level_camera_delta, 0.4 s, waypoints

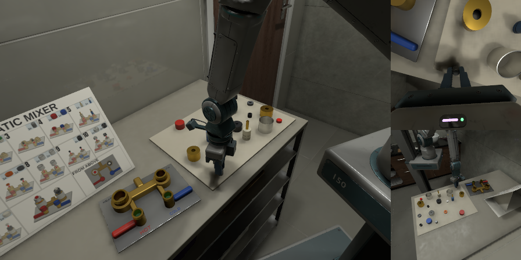R 32 534 475, -1 100 0, 38 1 93, 16. Base. Camera 571, -5 62 78, 100 8 0

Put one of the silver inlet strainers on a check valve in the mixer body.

R469464480500500500484 B500500500
